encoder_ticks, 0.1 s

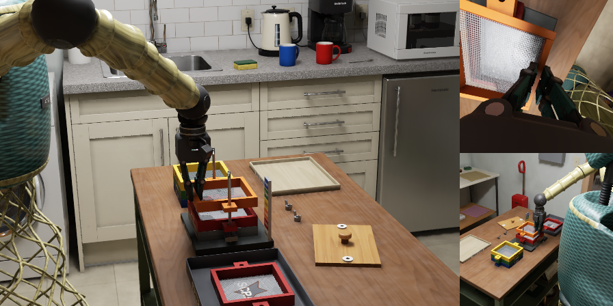R joints 118 38 46 120 99 58 -38, 618 -145 124, -1 -1 -100, -94 -33 1, 10. Torso joints 681. Base. Camera 900 -1758 771, -11 94 -32, 99 11 -2
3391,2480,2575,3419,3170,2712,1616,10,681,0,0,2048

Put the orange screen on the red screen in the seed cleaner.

3374,2475,2565,3416,3145,2693,1628,0,681,0,0,2048
